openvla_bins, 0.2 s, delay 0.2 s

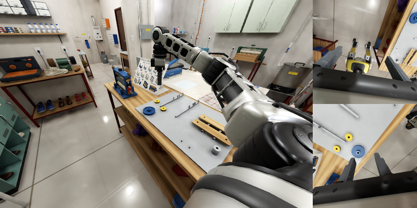R 18 -127 570, 0 82 57, -4 56 -82, 48. L -246 -130 129, 0 82 57, 77 -36 53, 110. Base. Head -40 34. Camera 497, 0 -83 -56

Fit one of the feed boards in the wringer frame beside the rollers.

138 136 128 130 114 118 143 128 128 128 128 128 128 255 128 128 128 128 128
